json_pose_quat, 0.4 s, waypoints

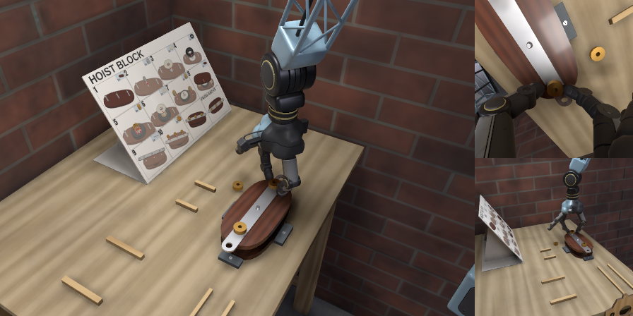R 591 110 77, 1 0 -100, 96 -28 1, 32, tips 0 -28 176, 30 124 157, 0 26 178, -30 124 157. Camera 160 645 688, 56 -54 -63, -68 -73 2
{"arm": {"position": [0.591, 0.110, 0.077], "rotation": [0.004, 0.802, 0.598, 0.003], "gripper": 0.032, "thumb": [0.000, -0.028, 0.176], "index": [0.030, 0.124, 0.157], "middle": [0.000, 0.026, 0.178], "ring": [-0.030, 0.124, 0.157]}}

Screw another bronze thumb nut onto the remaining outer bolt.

{"arm": {"position": [0.591, 0.109, 0.078], "rotation": [0.003, 0.464, 0.886, 0.000], "ring": [-0.030, 0.124, 0.158]}}
